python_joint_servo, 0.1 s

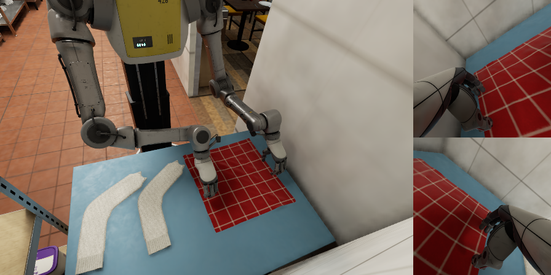R joints 39 14 -79 88 3 -82 95, 561 43 887, 0 0 -100, 99 -12 0, 60, tips 12 13 134, 25 88 135, 6 89 135, -11 89 131. L joints 7 13 -2 95 8 -64 8, 601 348 886, 0 0 -100, -100 -3 0, 60, tips 12 -13 134, 25 -88 135, 7 -89 136, -11 -89 131. Torso joints 929. Base. Camera 872 -219 1642, -54 38 -75, 48 87 10
right.servo_j([0.684, 0.250, -1.372, 1.539, 0.053, -1.429, 1.650])
right.gripper.move(0.060)
right.move_thumb(0.012, 0.013, 0.134)
right.move_index(0.025, 0.088, 0.135)
right.move_middle(0.006, 0.089, 0.135)
right.move_ring(-0.011, 0.089, 0.131)
left.servo_j([0.131, 0.223, -0.040, 1.659, 0.146, -1.126, 0.137])
left.gripper.move(0.060)
left.move_thumb(0.012, -0.013, 0.134)
left.move_index(0.025, -0.088, 0.135)
left.move_middle(0.007, -0.089, 0.136)
left.move_ring(-0.011, -0.089, 0.131)
torso.move(0.929)
base.move(0.000, 0.000, 0.000)

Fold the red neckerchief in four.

right.servo_j([0.676, 0.242, -1.379, 1.510, 0.043, -1.406, 1.656])
right.move_index(0.024, 0.088, 0.135)
left.servo_j([0.128, 0.221, -0.042, 1.634, 0.144, -1.099, 0.134])
left.move_index(0.025, -0.089, 0.135)
